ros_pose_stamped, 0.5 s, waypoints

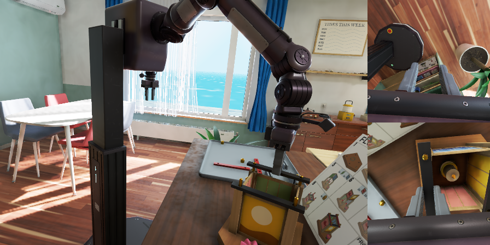R 35 -712 176, 0 0 -100, -98 -20 0, 17. L 298 235 217, 0 0 -100, 100 1 0, 36. Base. Camera -528 -886 422, 70 67 -25, 70 -71 7
right_pose: {position: {x: 0.0346, y: -0.7123, z: 0.1759}, orientation: {x: -0.775, y: 0.632, z: 0.000, w: 0.000}}
right_gripper: {position: 0.0169}
left_pose: {position: {x: 0.2983, y: 0.2353, z: 0.2173}, orientation: {x: 0.704, y: 0.710, z: 0.001, w: 0.002}}
left_gripper: {position: 0.0362}
base: {forward: 0.0000, left: 0.0000, turn_left: 0.000}

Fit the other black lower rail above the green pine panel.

right_pose: {position: {x: 0.0351, y: -0.7120, z: 0.1648}, orientation: {x: -0.775, y: 0.632, z: 0.000, w: 0.000}}
right_gripper: {position: 0.0079}
left_pose: {position: {x: 0.2980, y: 0.2354, z: 0.2173}, orientation: {x: 0.705, y: 0.710, z: -0.003, w: 0.003}}
base: {forward: 0.0000, left: 0.0002, turn_left: 0.000}
